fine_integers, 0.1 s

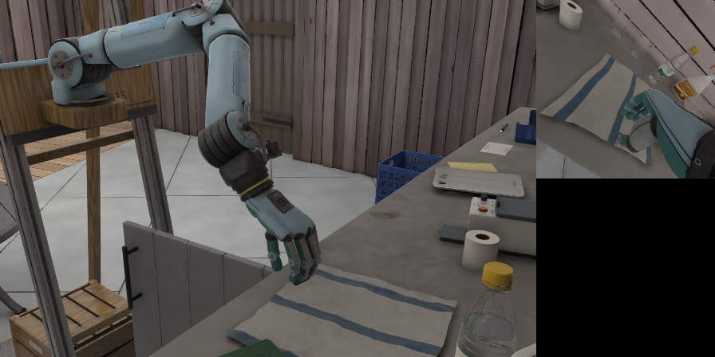R 970 -193 976, 0 0 -100, 99 13 0, 35, tips 15 22 125, 21 72 125, 4 71 125, -12 72 122, -27 74 109. Camera 1456 -840 1430, -60 72 -34, 77 64 0
96983,-19250,97633,20691,23636,60,3459,1521,2187,12460,2132,7191,12520,437,7101,12549,-1240,7206,12182,-2729,7372,10918

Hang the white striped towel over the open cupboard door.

97091,-19276,95083,20694,23644,49,3490,1510,2199,12460,2133,7172,12517,437,7123,12466,-1238,7211,12179,-2720,7379,10915
